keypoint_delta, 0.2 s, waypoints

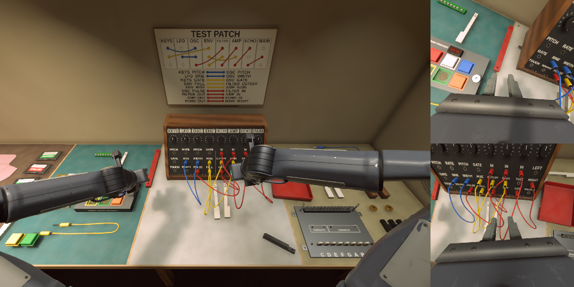R 92 531 427, -10 85 52, 98 0 18, 24. L -293 612 472, -3 77 64, 96 -16 24, 24. Base. Head 0 42. Camera 747, 0 67 74, 100 0 0

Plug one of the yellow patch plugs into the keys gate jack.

R500500501501501499501501499 L476515476466491514470489502 B500500500 E499500
